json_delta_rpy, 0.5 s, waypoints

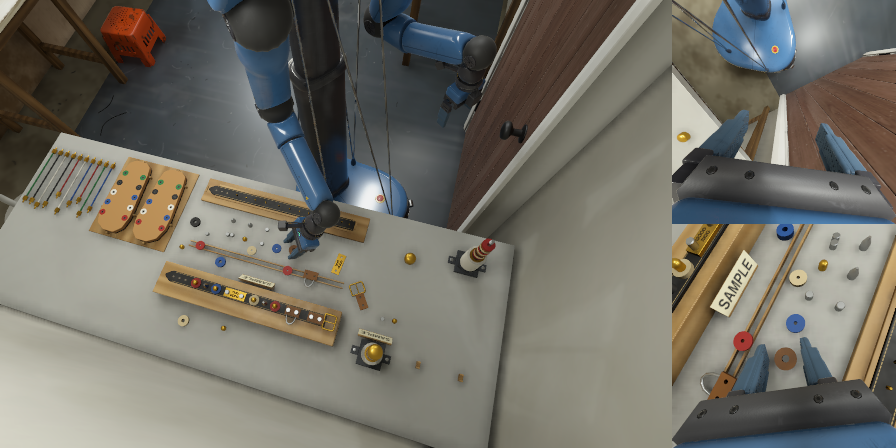R 221 -369 830, -19 -54 -82, -95 33 0, 45. L 236 238 1025, 0 0 -100, 0 100 0, 94. Base. Camera 607 -420 1953, -30 18 -94, 59 80 -4

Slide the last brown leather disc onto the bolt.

{"right": {"position": {"x": 1.6, "y": 0.2, "z": -12.4}, "rotation": {"roll": 0.2, "pitch": 0.5, "yaw": 0.0}, "grip": 0.24}, "left": {"position": {"x": 0.2, "y": 0.0, "z": 0.0}}, "base": {"forward": 0.1, "left": 0.0, "turn_left": 0.0}}
